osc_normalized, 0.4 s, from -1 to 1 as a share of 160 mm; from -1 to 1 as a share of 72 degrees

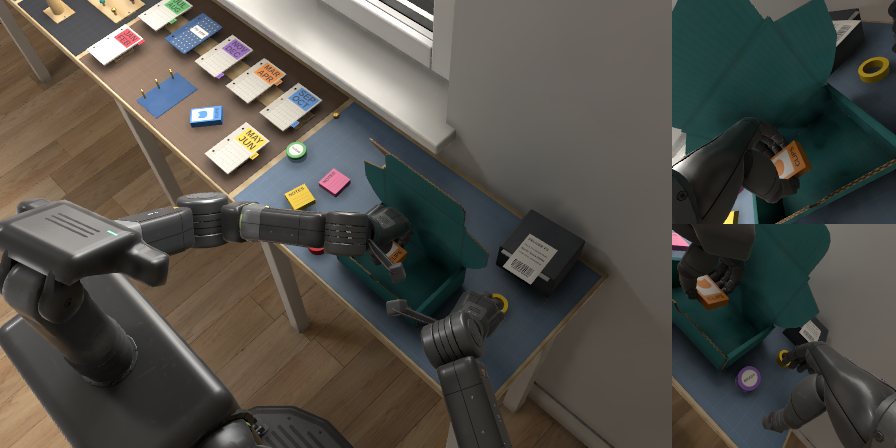R 452 -194 910, 0 0 -100, 97 26 0, 81, tips 15 -1 125, 21 95 125, 4 95 125, -13 95 122, -28 96 107. L 488 22 890, -1 11 -99, -100 0 1, 40, tips 15 -17 124, 21 -72 125, 4 -72 125, -13 -72 122, -28 -68 109. Base. Camera 46 -438 2007, 31 44 -84, 72 -69 -9

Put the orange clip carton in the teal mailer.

[-0.002, 0.005, 0.002, 0.000, 0.000, 0.000, -0.67, 0.000, 0.000, 0.000, 0.000, 0.000, 0.000, 0.000, 0.000, 0.000, 0.000, 0.000, 0.000, 0.000, 0.000, 0.000, 0.002, 0.000, -0.244, -0.001, -0.002, 0.002, 0.47, 0.000, 0.000, 0.000, 0.000, 0.000, 0.000, 0.000, 0.000, 0.000, 0.000, 0.000, 0.000, 0.000, 0.000, 0.000, 0.000, 0.000, 0.000]
